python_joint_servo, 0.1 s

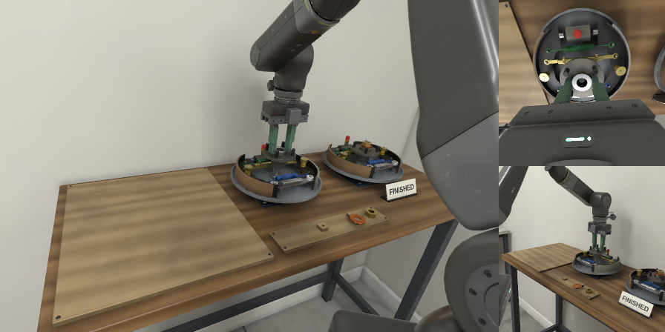R joints -32 44 76 0 60 -3, 562 239 110, -1 0 -100, 57 -82 0, 37. Torso joints 495. Base. Camera -142 242 386, 90 9 -43, 15 -99 9
arm.servo_j([-0.562, 0.773, 1.320, 0.001, 1.053, -0.047])
arm.gripper.move(0.037)
torso.move(0.495)
base.move(0.000, 0.000, 0.000)

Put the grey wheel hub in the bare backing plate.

arm.servo_j([-0.563, 0.780, 1.322, 0.000, 1.045, -0.046])
arm.gripper.move(0.000)
